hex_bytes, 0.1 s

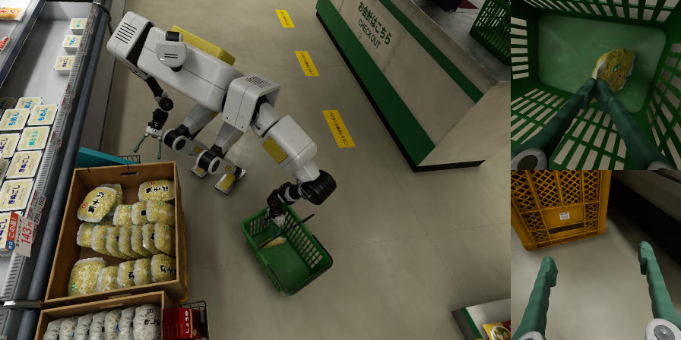R -493 1339 1067, -19 40 -90, -97 -19 12, 124. L 259 1404 624, 12 93 -34, -52 35 78, 0. Camera 1561, 9 80 60, 99 -11 0

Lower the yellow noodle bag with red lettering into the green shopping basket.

8008008008008008000007ED7C18BE8327F8809FFF
